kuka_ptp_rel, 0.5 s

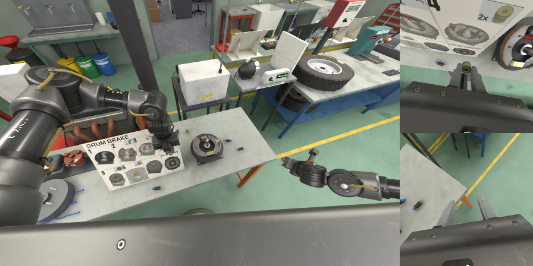R joints 33 78 -92 122 11 -60 -78, 388 -487 136, 59 -27 -76, -42 -91 0, 50. L joints 89 17 -111 109 -71 -7 11, 445 127 201, -1 0 -100, 18 -98 -1, 20. Torso joints 900. Base. Camera 123 -4 787, 59 -3 -81, -5 -100 0

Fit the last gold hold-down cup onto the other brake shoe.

R: PTP_REL {A1 0.01, A2 -0.02, A3 0.01, A4 0.08, A5 0.00, A6 -0.12, A7 -0.03}
L: PTP_REL {A1 -1.55, A2 -15.29, A3 1.13, A4 -25.36, A5 0.11, A6 7.11, A7 -6.45}
L: GRIP(8.4)
